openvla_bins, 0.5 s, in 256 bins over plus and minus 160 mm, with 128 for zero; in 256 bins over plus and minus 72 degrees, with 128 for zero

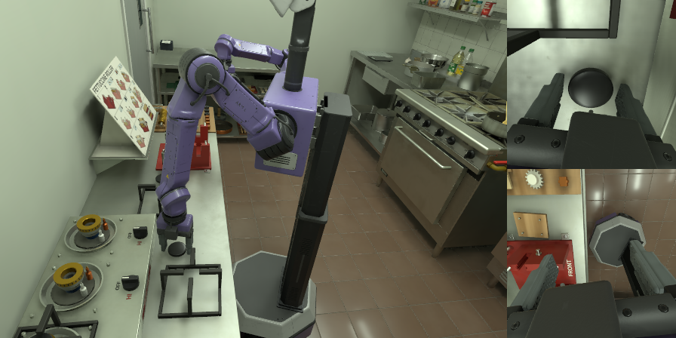R -146 -369 1489, -9 83 55, 94 -10 32, 94. L -237 241 965, -9 83 55, -99 -12 2, 68. Base. Camera 771, 9 -83 -55

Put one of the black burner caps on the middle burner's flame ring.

128 128 128 128 128 128 255 128 113 117 128 130 129 121 128 128 128
